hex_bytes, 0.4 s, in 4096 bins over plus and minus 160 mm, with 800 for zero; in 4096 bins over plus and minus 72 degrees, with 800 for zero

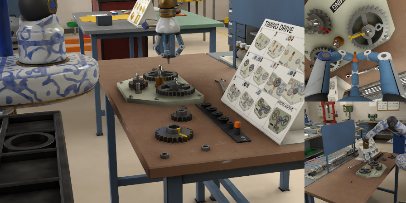R 50 340 1737, 0 100 0, 80 0 60, 10, tips 0 -13 132, 11 6 133, -12 6 132. Base. Camera 452, -1 28 96, 100 3 0

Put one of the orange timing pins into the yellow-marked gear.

B6892E8C180D80489BFFF800800800800800800800800800800800800
